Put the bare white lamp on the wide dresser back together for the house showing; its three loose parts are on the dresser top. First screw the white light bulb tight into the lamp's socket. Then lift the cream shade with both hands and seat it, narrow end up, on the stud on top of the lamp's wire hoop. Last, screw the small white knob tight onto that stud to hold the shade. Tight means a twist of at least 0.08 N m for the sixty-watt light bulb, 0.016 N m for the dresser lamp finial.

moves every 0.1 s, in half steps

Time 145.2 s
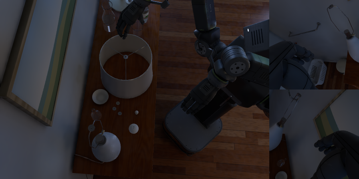C568 R496697392500600500424500435081t513490603i518589604m503590605r489590602l476588586e564689449 L549697322500600500576500565081t513510603i518411604m503411605r489410602l476412586e638677321

R504498499 L504498499
R501500501499500501500
R490506507492502500500
R468518518479506500500e486524526 L506500500
R440536532465512500500e478542544
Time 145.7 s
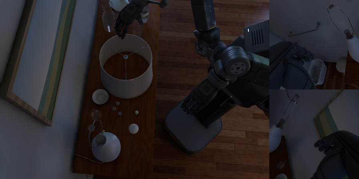C568 R494698393500600495424497436081t513490603i518589604m503590605r489590602l476588586e563691450 L549697322500600500576500565081t513510603i518411604m503411605r489410602l476412586e638677321

R414560542449518500500e467562559
R391586544436522498500e455586570
R376612536424526496500e445610574
R370640517415528493500e434632567
